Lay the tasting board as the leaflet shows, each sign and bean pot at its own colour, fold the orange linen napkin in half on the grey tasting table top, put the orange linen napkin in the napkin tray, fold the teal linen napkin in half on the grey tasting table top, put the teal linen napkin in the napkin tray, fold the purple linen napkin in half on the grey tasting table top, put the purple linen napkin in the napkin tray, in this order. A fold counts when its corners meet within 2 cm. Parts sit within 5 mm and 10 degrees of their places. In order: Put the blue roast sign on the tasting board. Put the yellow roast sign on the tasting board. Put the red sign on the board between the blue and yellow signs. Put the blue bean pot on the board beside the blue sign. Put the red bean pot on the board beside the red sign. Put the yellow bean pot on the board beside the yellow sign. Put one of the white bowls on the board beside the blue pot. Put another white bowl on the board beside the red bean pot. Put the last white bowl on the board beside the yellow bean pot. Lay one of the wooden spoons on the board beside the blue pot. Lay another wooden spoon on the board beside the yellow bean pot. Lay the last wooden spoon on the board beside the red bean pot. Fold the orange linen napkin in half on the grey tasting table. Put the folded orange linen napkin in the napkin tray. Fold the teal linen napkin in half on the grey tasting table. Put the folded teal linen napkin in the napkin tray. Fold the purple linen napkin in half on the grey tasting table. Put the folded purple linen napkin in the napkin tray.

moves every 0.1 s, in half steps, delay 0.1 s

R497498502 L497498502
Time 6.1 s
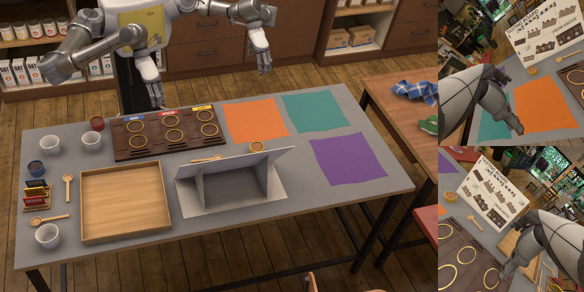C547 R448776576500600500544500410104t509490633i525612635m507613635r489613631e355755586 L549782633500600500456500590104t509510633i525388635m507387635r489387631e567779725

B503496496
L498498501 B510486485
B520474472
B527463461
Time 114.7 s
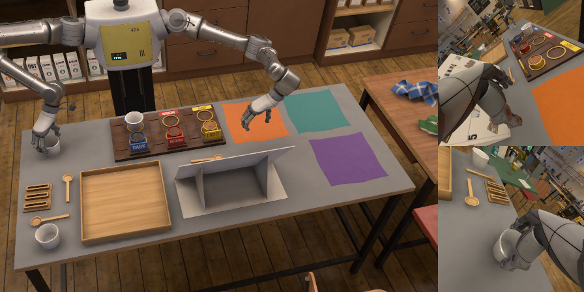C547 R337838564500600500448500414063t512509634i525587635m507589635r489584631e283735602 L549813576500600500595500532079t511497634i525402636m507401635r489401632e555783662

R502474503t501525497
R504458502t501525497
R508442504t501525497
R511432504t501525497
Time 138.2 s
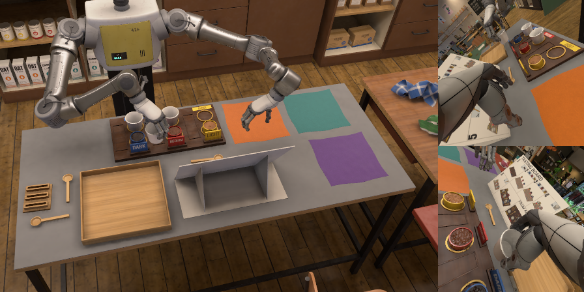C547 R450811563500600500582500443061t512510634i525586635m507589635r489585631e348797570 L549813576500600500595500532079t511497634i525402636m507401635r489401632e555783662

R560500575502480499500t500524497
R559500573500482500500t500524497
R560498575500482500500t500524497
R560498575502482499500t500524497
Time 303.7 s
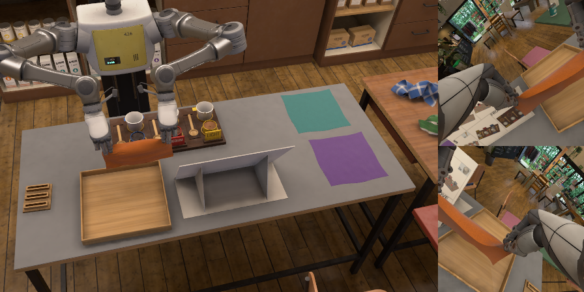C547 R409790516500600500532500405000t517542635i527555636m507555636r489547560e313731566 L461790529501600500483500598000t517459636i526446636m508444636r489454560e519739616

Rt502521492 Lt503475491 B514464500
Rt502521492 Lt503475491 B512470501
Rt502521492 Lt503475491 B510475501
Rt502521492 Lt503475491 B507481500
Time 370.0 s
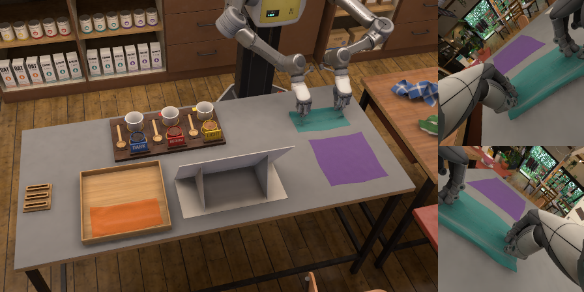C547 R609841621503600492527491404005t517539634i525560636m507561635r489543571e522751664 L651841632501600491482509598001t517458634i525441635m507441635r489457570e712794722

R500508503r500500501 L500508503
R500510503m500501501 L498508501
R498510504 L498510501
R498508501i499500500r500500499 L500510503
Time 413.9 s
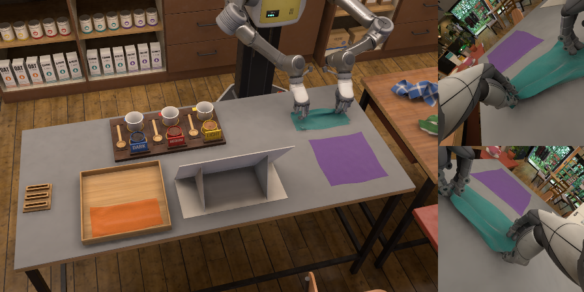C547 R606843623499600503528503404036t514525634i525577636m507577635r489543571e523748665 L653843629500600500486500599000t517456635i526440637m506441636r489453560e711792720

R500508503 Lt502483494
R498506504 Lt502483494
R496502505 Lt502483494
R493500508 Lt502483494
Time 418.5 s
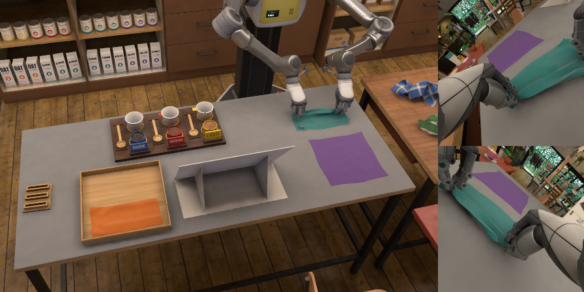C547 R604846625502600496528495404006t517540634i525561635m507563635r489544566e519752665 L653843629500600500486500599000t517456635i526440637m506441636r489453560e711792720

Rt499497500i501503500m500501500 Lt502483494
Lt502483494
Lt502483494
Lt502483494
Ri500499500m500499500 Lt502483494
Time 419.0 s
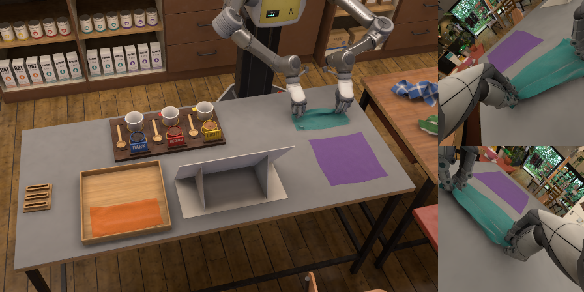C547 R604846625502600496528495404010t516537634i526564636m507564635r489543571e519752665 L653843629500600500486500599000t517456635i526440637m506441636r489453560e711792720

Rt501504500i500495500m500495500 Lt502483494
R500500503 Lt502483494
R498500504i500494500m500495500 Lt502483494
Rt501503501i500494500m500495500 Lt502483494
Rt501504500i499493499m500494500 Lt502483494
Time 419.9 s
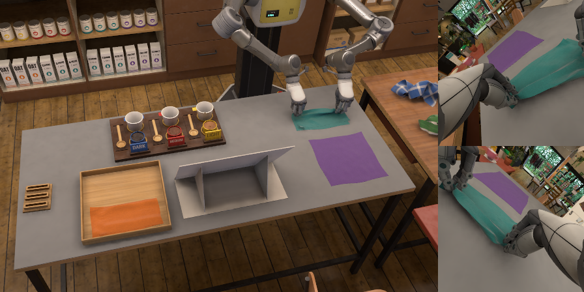C547 R604845625502600496528495404000t517540635i527555636m507555637r489543572e519752665 L653843629500600500486500599000t517456635i526440637m506441636r489453560e711792720

Rt502514495r500500497 L500498500t502483494
Rt502514496r500500497 Lt502483494
Rt502514496r500500497 Lt502483494
Rt502514496r500500497 Lt502483494
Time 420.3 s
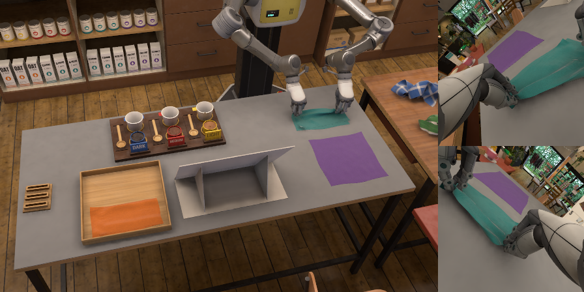C547 R604845625502600496528495404000t517540635i526552635m507553635r489543568e519752665 L653843629500600500486500599000t517456635i526440637m506441636r489453560e711792720

Rt502514496r500501497 Lt502483494
Rt502514496r500501497 Lt502483494
Rt502514496r500501497 Lt502483494
Rt502515496r500501497 Lt502483494
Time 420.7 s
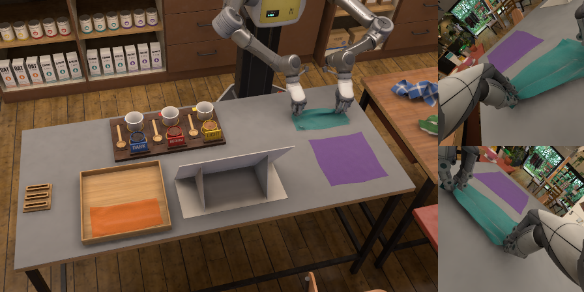C547 R604845625502600496528495404000t517540635i526552635m507553635r489544564e519752665 L653843629500600500486500599000t517456635i526440637m506441636r489453560e711792720

R498500501t502517495i498493498m499495498 Lt502483494
R500498500t502517494m499494497r500501499 Lt502483494
R500494497t502516494r500502499 Lt502483494
R500488497t502515495 Lt502483494
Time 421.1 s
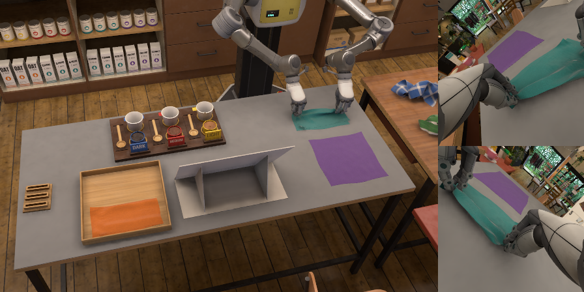C547 R604845625502600496528496404000t517542635i526554636m506553635r489545561e519752665 L653843629500600500486500599000t517456635i526440637m506441636r489453560e711792720

R499484498t502515495 Lt502483494
R500484500t502515495 Lt502483494
R500484500t502515495 Lt502483494
R502486499t502515495 Lt502483494
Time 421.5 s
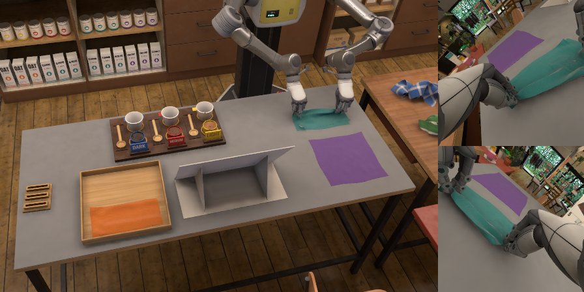C547 R604843624502600496528496404000t517542635i526554636m506553635r489547560e518750665 L653843629500600500486500599000t517456635i526440637m506441636r489453560e711792720

R500490500t502515495 Lt502483494
Rt502515495 Lt502483494
Rt502515495 Lt502483494
Rt502515495 Lt502483494
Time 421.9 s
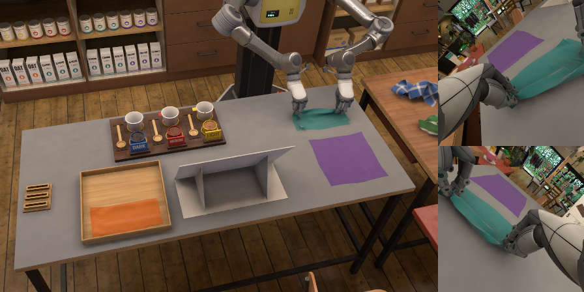C547 R604841624502600496528495404000t517542635i526554636m506553635r489547560e518749665 L653843629500600500486500599000t517456635i526440637m506441636r489453560e711792720

Rt502516495 Lt502482493i498510496m500508496
R502492499t502518494i497491497m500493497 L500494500t502480493i498511496m500509496
R502486496t502518493e510488500 L500488500499498498500t502480493
R502480493t502518493i497490496 L500484497497498500500t502480493
R501478492t502519493m499493496 L500484497497500500500t502480492
R501476492t502519493 L500482497t502480492
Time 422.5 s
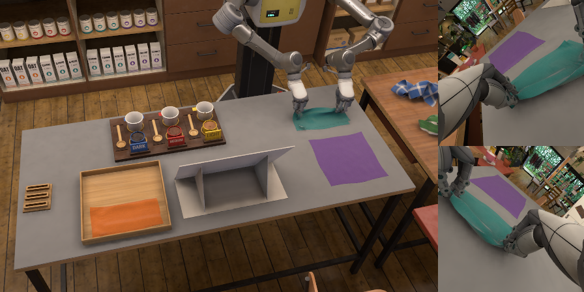C547 R605839623502600496528495404000t517541635i526553635m507553635r489547560e519746666 L653841628500600500485500599000t517456636i527440636m507441636r489453560e710791719

R501476492t502519493 L500482497497500500500t502480492
R501478492501500502500t502519493 L499480496t502480493
R503478490t502519493 L500480497t502479493i497510496
R503476490t502519493 L500478497499500498500t502479493
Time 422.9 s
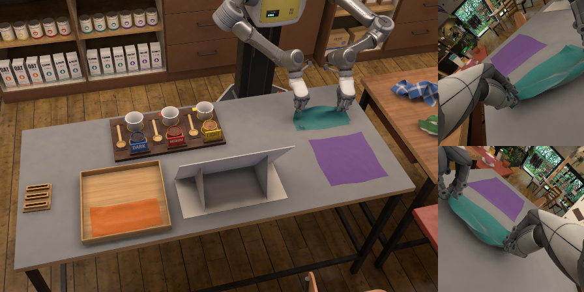C547 R605835621501600496528496404000t517541635i527552635m507553635r489547560e519743666 L653838627500600498485502599000t517456635i527441636m507441636r489453560e711790719

R501474492t502519493 L502476499497498500500t502480492
R500472493t502519493 L500472500t502480492e501480494
R501470494t502519493e508480504 L498470501t502480492e501480494
R501468494t502519493 L498466501t502480492
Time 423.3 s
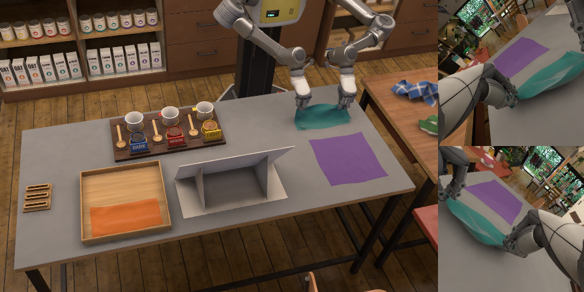C547 R606829619501600496529496404000t517541635i527552635m507553635r489547560e519740667 L653833626500600497484503599000t517456635i527440636m507441636r489453560e711787719

R501466494t502519493 L500466503t502480492
R502464496t502519493 L499464506t502480492
R500462497t502519493 L499464506t502479493
R500460500t502519493 L499464506t502479493
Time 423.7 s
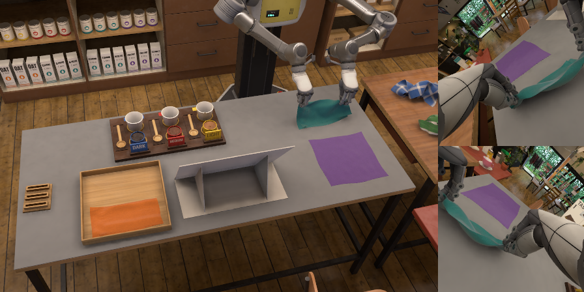C547 R606823617501600496528496404000t517541635i527552635m507553635r489547560e520735668 L653826626500600497484503599000t517457635i527441636m507441636r489453560e711783718

R500460500t502519493 L498464507t502479493
R498460501t502519493e506474508 L497462510t502480492
R498458501t502519493e506472511 L497462510t502480492
R499458506t502519493 L498460511t502480492
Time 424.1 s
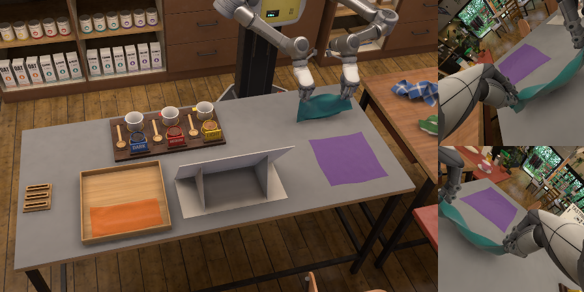C547 R606815616501600496528496404000t517541635i527552635m507553635r489547560e519730670 L653819627500600497484503599000t517456636i527440636m507441636r489453560e712779718

R499458508t502519493 L497460512t502480492
R499454508t502519493 L497458512t502480492
R496454511t502519493 L495460514t502480493e503470500
R497452512t502519493 L496458515t502479493e500470497
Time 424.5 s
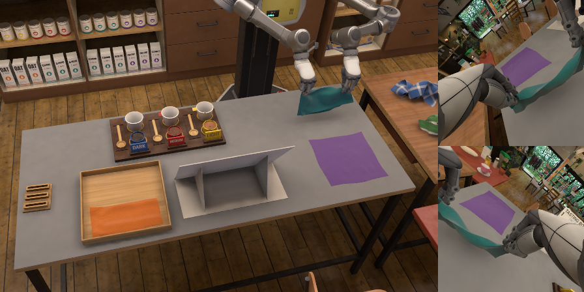C547 R606806617501600496529496404000t517541635i527552635m507553635r489547560e518725673 L652811629500600496484504599000t517456635i527440636m507441636r489453560e713775718

R496452515t502519493 L496456515t502479493
R496452515t502519493e500470513 L498458514t502480492
R496454515t502519493 L497458512t502480492
R498454514t502519493 L495460514t502480492
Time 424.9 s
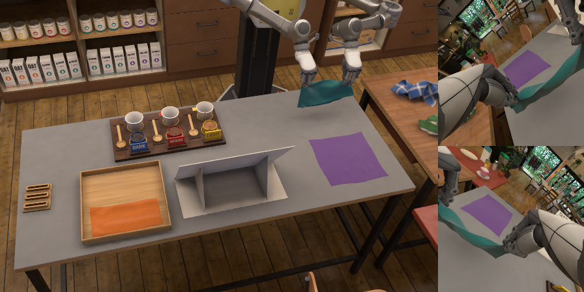C547 R605796620501600496529496404000t517541635i527552635m507553635r489547560e516719677 L652802632500600497484503599000t517456636i527440636m507441636r489453560e714769718

R497456512t502519493 L496462515t502480492
R498462511t502519493 L498466511t502480492
R497470510t502519493 L499476508t502480493
R498482507t502519493 L499488506t502479493
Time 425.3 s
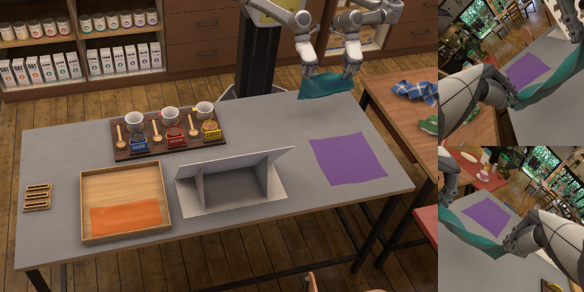C547 R605787622501600496529496404000t517541635i527552635m507553635r489547560e515714680 L651795634500600496484504599000t517456635i527441636m507441636r489453560e714764719

Rt502519493 L500494503t502479493
Rt502519493 Lt502480492
Rt502519493 Lt502480492
Rt502519493 Lt502480492
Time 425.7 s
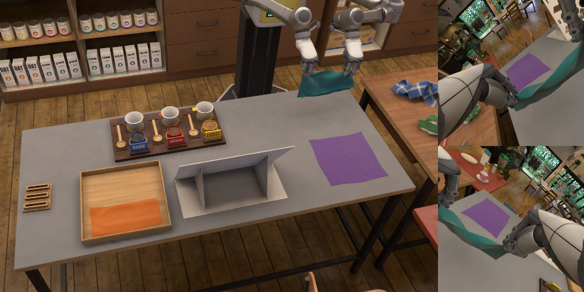C547 R605785623501600496529496404000t517541635i527552635m507553635r489547560e514713680 L651793635500600497484503599000t517456636i527440636m507441636r489453560e714763719

Rt502519493 Lt502480492
Rt502519493 Lt502480492
Rt502519493 Lt502480493
Rt502519493 Lt502479493 B501496500
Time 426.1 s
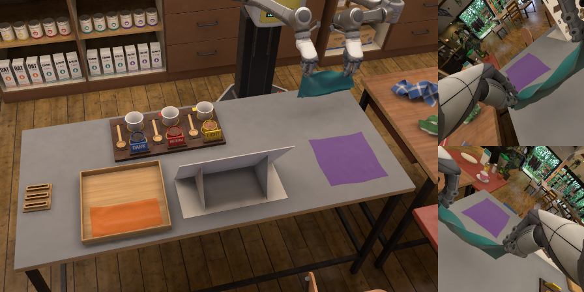C547 R605785623501600496529496404000t517541635i527552635m507553635r489547560e514713680 L651793635500600497484503599000t517456635i527441636m507441636r489453560e714763719

Rt502519493 Lt502479493 B502491500
Rt502519493 L496498501t502480492 B504486500
Rt502519493 Lt502480492 B505482499
Rt502519493 Lt502480492 B506477499
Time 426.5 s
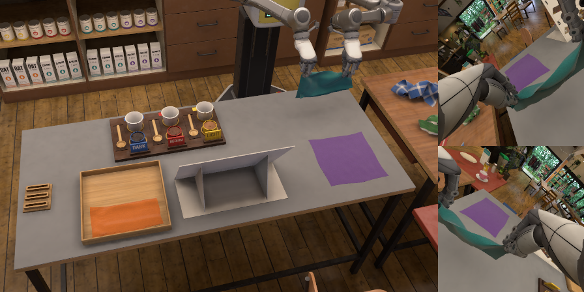C547 R602785621501600496529496404000t517541635i527552635m507553635r489547560e512713679 L649793633500600497484503599000t517456635i527440636m507441636r489453560e711763717

Rt502519493 Lt502480492 B508472500
Rt502519493 Lt502480493 B509467500
Rt502519493 Lt502480493 B510463499
Rt502519493 Lt502480493 B511458499
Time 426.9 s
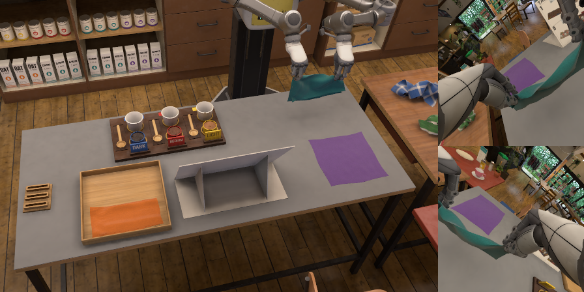C547 R591785615501600496528496404000t517541635i527552635m507553635r489547560e501713673 L638793627500600497484503599000t517456635i527440636m507441636r489453560e700763711

Rt502519493 Lt502480492 B512454499
Rt502519493 Lt502480492 B513451499
Rt502519493 Lt502480492 B514447498
Rt502519493 Lt502480493 B515443499
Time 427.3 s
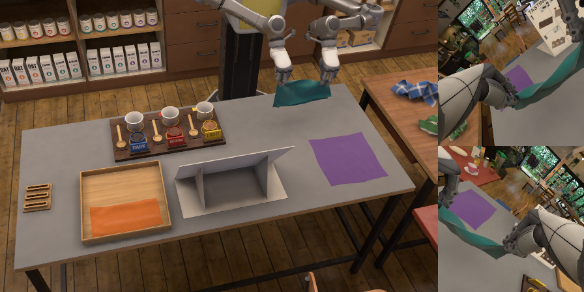C547 R573785606501600496528496404000t517541635i527552635m507553635r489547560e484713663 L620793617500600497485503599000t517456635i527440636m507441636r489453560e683763701

Rt502519493 Lt502479493 B516441499
Rt502519493 Lt502479493 B517438498
Rt502519493 Lt502480492 B517435498
Rt502519493 Lt502480492 B518433499
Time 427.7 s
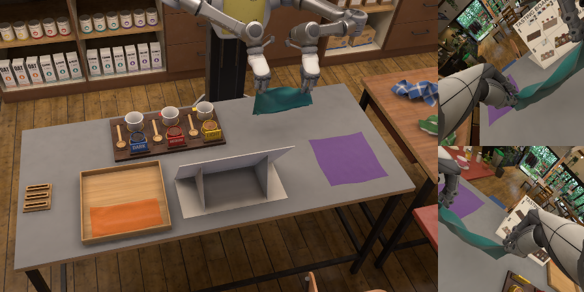C547 R550785593501600496528496404000t517541635i527552635m507553635r489547560e460713651 L597793604500600497485503599000t517456636i527440636m507441636r489453560e660763687

Rt502519493 Lt502480492 B519431499
Rt502519493 Lt502480492 B519429498
Rt502519493 Lt502480493 B519428498
Rt502519493 Lt502480493 B520427498
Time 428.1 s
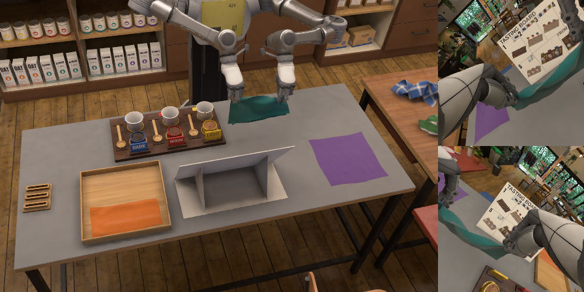C547 R523785578501600496527496404000t517541635i527552635m507553635r489547560e433713637 L570793589500600497485503599000t517456635i527440636m507441636r489453560e633763672

Rt502519493 Lt502480493 B520426499
Rt502519493 Lt502480492 B520425499
Rt502519493 Lt502480492 B520425498
Rt502519493 Lt502480492 B519426498
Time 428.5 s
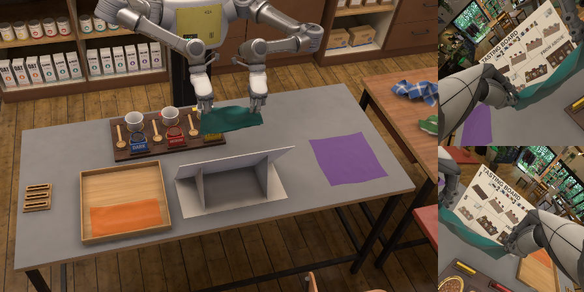C547 R498785564501600496527496404000t517541635i527552635m507553635r489547560e405713621 L544793575500600497486503599000t517456635i527440636m507441636r489453560e605763656

Rt502519493 Lt502480493 B519427498
Rt502519493 Lt502479493 B519428498
Rt502519493 Lt502479493 B519429499
Rt502519493 Lt502480492 B519431499
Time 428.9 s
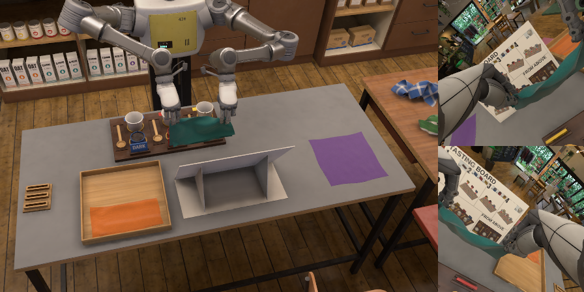C547 R464785547501600496526496404000t517541635i527552635m507553635r489547560e375713606 L511793558500600497487503599000t517456635i527440636m507441636r489453560e576763640

Rt502519493 Lt502480492 B518432498
Rt502519493 Lt502480492 B517435498
Rt502519493 Lt502480492 B517438499
Rt502519493 Lt502480493 B516441499
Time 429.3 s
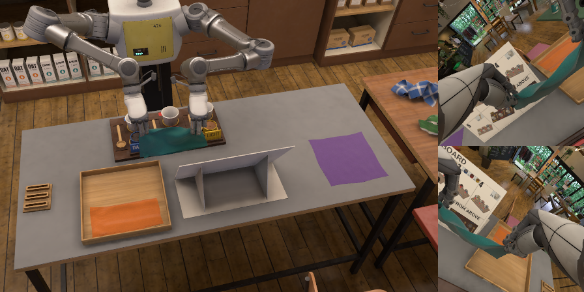C547 R437786532501600496526496403000t517541635i527552635m507553635r489547560e349713593 L484793543500600497487503599000t517456635i527440636m507441636r489453560e549763625

Rt502519493 Lt502480493 B515444499
Rt502519493 Lt502480493 B514447499
Rt502519493 Lt502480492 B513450499
Rt502519493 Lt502480492 B512454499
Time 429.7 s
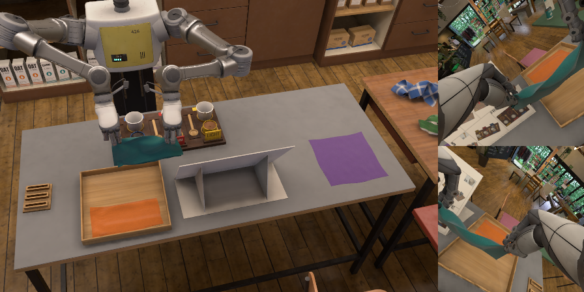C547 R415785521501600496526496403000t517541635i527552635m507553635r489547560e326713581 L462793531500600497487503599000t517456635i527440636m507441636r489453560e527763613

Rt502519493 Lt502480492 B511459499
Rt502519493 Lt502480493 B510463499
Rt502519493 Lt502479493 B509467499
Rt502519493 Lt502479493 B508472499
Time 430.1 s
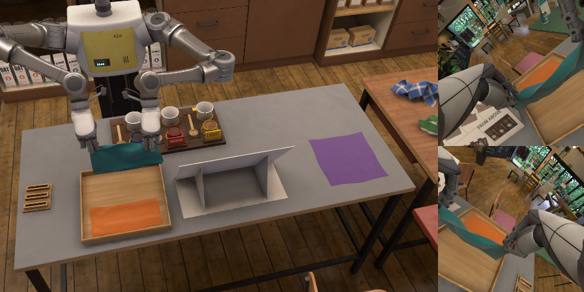C547 R397786512501600496525496403000t517541635i527552635m507553635r489547560e310713573 L444793522501600497487503599000t517456635i527441636m507441636r489453560e510763604

Rt502519493 Lt502480492 B506477499
Rt502519493 Lt502480492 B505481500
Rt502519493 Lt502480492 B504486500
Rt502519493 Lt502480492 B503491500
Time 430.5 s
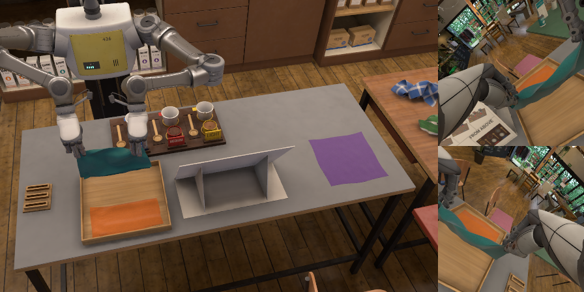C547 R388786507501600496525496403000t517541635i527552635m507553635r489547560e300713568 L435793517501600497488503599000t517456635i527440636m507441636r489453560e500763599

Rt502519493 Lt502480493
Rt502519493 Lt502480493
Rt502519493 Lt502480493
Rt502519493 Lt502480492
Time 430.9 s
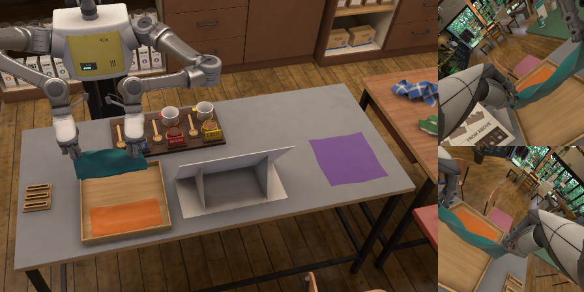C547 R386786505501600496525496403000t517541635i527552635m507552635r489547560e298713566 L433793516500600497488503599000t517456635i527440636m507441636r489453560e498763597

Rt502519493 Lt502480492
Rt502519493 Lt502480492
Rt502519493 Lt502480493
Rt502519493 Lt502479493
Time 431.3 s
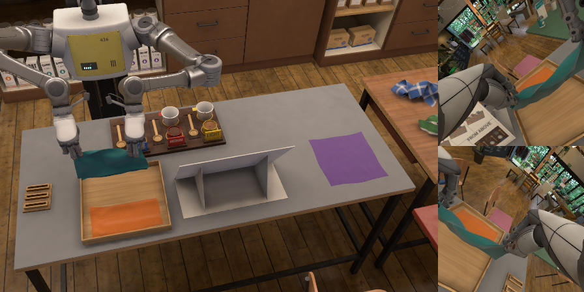C547 R386785506501600496525496403000t517541635i527552635m507552635r489547560e298713566 L433793516500600497488503599000t517456635i527440636m507441636r489453560e498763598

Rt502519493 Lt502479493
Rt502519493 Lt502480492
Rt502519493 Lt502480492
Rt502519493 Lt502480492
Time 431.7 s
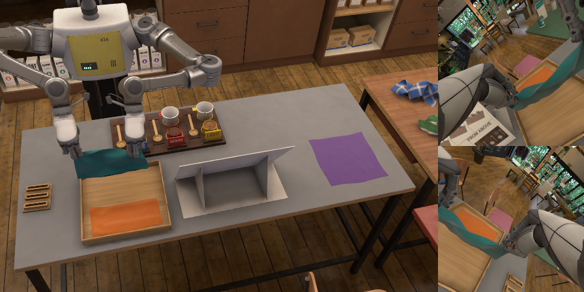C547 R386785506501600496525496403000t517541635i527552635m507552635r489547560e298713566 L433793516500600497488503599000t517456636i527440636m507441636r489453560e498763598

Rt502519493 Lt502480492
Rt502519493 Lt502480493
Rt502519493 Lt502480493
R502502496t502519493 L502502496t502480493
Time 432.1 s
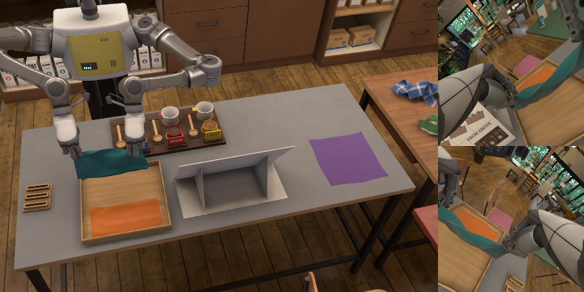C547 R386785506501600496525496403000t517541635i527552635m507552635r489547560e298713566 L433793516500600497488503599000t517456635i527440636m507441636r489453560e498763598

R506506488497500500500t502519493 L506506488497500500500t502480492
R509514476496500498500t502519493 L511514477494500499500t502480492
R512518466494500499500t502519493 L513520468494500499500t502480492
R519524459493500498500t502519493 L518526457493500500500t502480493
